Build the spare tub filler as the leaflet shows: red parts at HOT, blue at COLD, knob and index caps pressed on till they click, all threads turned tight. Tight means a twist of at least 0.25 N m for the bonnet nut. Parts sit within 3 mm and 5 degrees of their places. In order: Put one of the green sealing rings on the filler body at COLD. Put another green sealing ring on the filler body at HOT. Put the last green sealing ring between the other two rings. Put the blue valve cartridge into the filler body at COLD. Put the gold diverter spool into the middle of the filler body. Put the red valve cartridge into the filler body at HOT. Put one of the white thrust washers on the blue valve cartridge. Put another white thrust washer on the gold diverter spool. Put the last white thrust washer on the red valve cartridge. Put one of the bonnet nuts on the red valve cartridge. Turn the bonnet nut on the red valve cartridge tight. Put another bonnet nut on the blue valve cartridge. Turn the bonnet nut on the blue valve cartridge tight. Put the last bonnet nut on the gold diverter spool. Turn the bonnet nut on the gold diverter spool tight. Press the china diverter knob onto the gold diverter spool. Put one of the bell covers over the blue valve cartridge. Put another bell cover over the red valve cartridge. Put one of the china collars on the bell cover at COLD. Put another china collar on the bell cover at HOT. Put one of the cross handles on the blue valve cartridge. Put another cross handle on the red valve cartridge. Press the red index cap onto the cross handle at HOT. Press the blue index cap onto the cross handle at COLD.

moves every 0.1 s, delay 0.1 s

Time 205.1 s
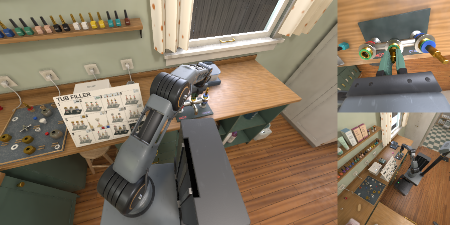C552 R544651401494599516596501527014e504572326 E405552

R500508500
R500509500
R500507500
hold
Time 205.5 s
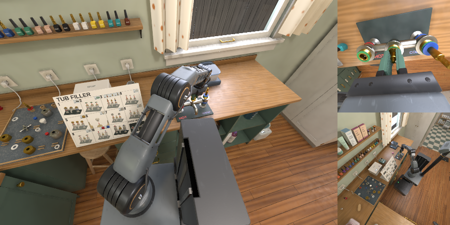C552 R544654401494599516596501527014e505573326 E405552

hold
R499504500499506500500
R499503500499512500500
R499503499500515501500
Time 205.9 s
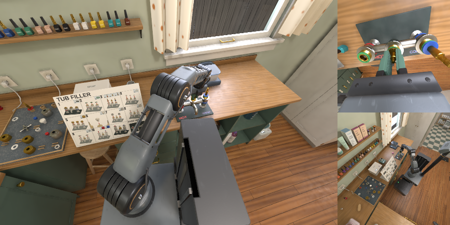C552 R544654401496599516598500522014e504573327 E405552

R499503498500515501500
R500503498500515500500
R500503499499515500500
R500503499499515501500
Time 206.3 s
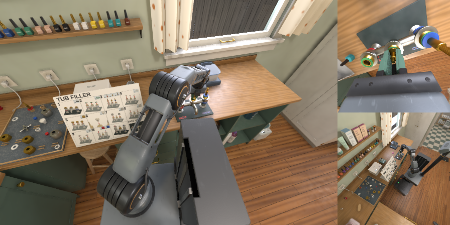C552 R544654401499598517600500503014e503571326 E405552

R501501500500513500500
R500501500500502500500
R500500501500492500500
R499500501500486500500
